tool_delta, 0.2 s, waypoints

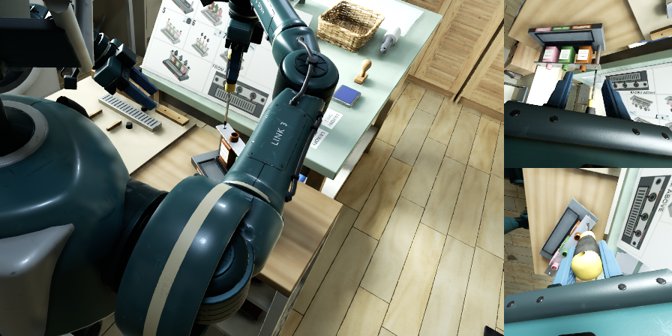R 38 461 788, -2 100 -1, 14 1 99, 33. L -136 516 722, 71 70 10, -14 0 99, 45. Base. Camera 1536, 11 69 72, 99 -16 0

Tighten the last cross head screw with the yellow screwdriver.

R500500500500500440468 L500500500 B500500500
